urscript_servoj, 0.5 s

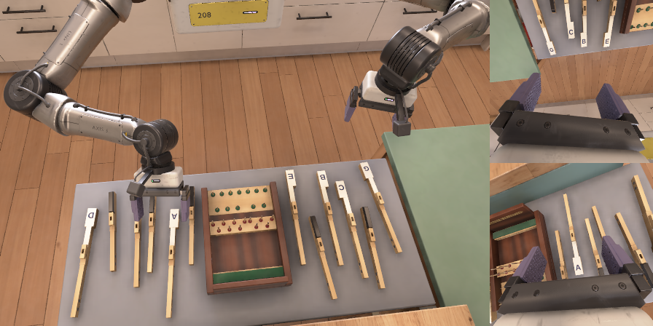R joints 64 44 -71 114 30 -81 -106, 591 -203 134, 72 -6 -69, -13 -99 -5, 94. L joints 101 57 -87 113 100 -97 -141, 471 275 271, 3 -2 -100, -32 -95 1, 94. Torso joints 281. Camera 867 -72 871, -46 8 -88, 12 99 3
servoj([1.1095, 0.7706, -1.2324, 1.9842, 0.5161, -1.4182, -1.8446]) # right
rq_move(0) # right
servoj([1.7651, 0.9955, -1.5108, 1.9752, 1.7416, -1.6947, -2.4665]) # left
rq_move(0) # left
set_torso([0.281])

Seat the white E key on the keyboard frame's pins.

servoj([1.1158, 0.7591, -1.2410, 1.9834, 0.5034, -1.4166, -1.9022]) # right
servoj([1.7659, 0.9956, -1.5102, 1.9751, 1.7427, -1.6954, -2.4665]) # left
